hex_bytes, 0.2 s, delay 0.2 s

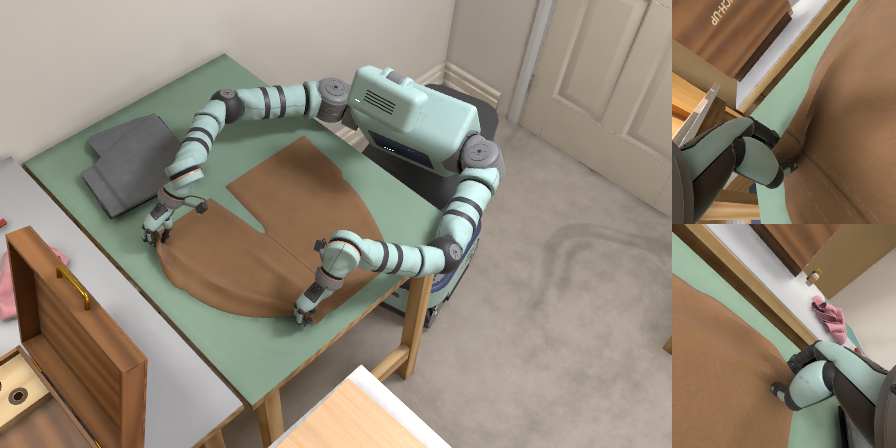R -420 1380 1052, -2 100 -2, -82 -3 -58, 1, tips 15 36 101, 17 49 105, 4 48 104. L -50 1381 836, -2 100 -1, 72 2 70, 0, tips 14 -35 101, 17 -48 104, 5 -45 103. Base. Camera 1392, 1 78 63, 100 -1 0

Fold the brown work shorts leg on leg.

805803801800800800FFF8028147F17FE7F47F4800800800800800800800800800FFF8037F67EE7F68137EF8068177F9800800800
